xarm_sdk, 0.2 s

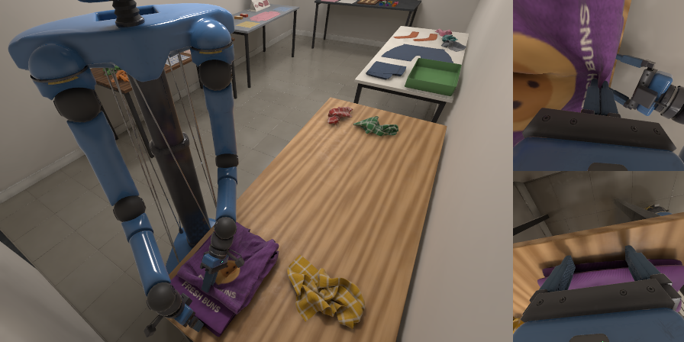R 557 -133 823, -2 13 -99, -85 -52 -5, 93. L 507 -41 871, 41 -55 -73, 36 -64 68, 6. Base. Camera 952 -16 1798, -67 28 -68, 42 91 -4
right.set_servo_cartesian([557.3, -132.6, 823.0, -176.8, 6.9, -58.1])
right.set_gripper_position(841)
left.set_servo_cartesian([506.8, -40.8, 871.0, 137.0, -3.8, 32.9])
left.set_gripper_position(55)
base.move(0.0, 0.0, 0.0)

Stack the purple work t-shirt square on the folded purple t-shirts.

right.set_servo_cartesian([551.4, -114.0, 819.6, -176.9, 8.7, -57.6])
right.set_gripper_position(843)
left.set_servo_cartesian([508.5, -39.1, 871.6, 135.7, -3.6, 32.9])
left.set_gripper_position(0)
base.move(0.1, -0.1, 0.0)
